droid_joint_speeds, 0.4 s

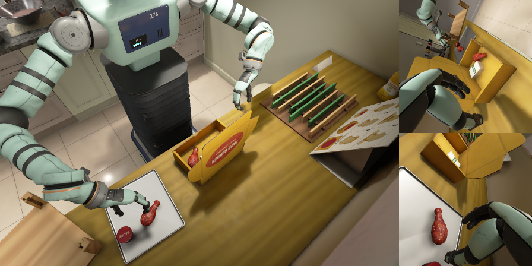R joints 42 69 -27 89 111 -67 -36, 571 -347 842, 23 -10 -97, 43 90 1, 54, tips 13 6 105, 18 72 105, 3 72 105. L joints 46 53 -26 118 94 -83 -7, 500 142 895, 34 3 -94, -16 99 -3, 40, tips 13 -13 104, 18 -65 105, 4 -65 106. Torso joints 187. Base. Camera 822 -278 1445, -47 33 -82, 60 80 -3

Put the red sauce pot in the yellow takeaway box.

[-0.08, -0.03, 0.14, -0.46, 0.13, 0.00, -0.44, 0.33, 0.000, 0.000, 0.000, 0.000, 0.000, 0.000, 0.000, 0.000, 0.000, 0.00, 0.00, 0.00, 0.00, 0.00, 0.00, 0.00, 0.51, 0.000, 0.000, 0.000, 0.000, 0.000, 0.000, 0.000, 0.000, 0.000, 0.000, 0.000, 0.000, 0.000]
